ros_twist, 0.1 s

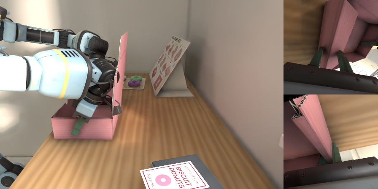R 520 -150 32, -47 1 -88, -3 -100 0, 9. L 527 119 73, -5 -54 -84, -2 -84 54, 41. Base. Camera 714 -726 368, 2 94 -35, 100 -2 0

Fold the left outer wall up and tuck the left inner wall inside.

right_twist: {linear: {x: 0.000, y: 0.000, z: 0.000}, angular: {x: 0.00, y: 0.00, z: 0.00}}
right_gripper: {position: 0.000}
left_twist: {linear: {x: 0.007, y: -0.015, z: -0.017}, angular: {x: 0.66, y: 0.32, z: -0.10}}
left_gripper: {position: 0.038}
cmd_vel: {linear: {x: 0.000, y: 0.000}, angular: {z: 0.00}}
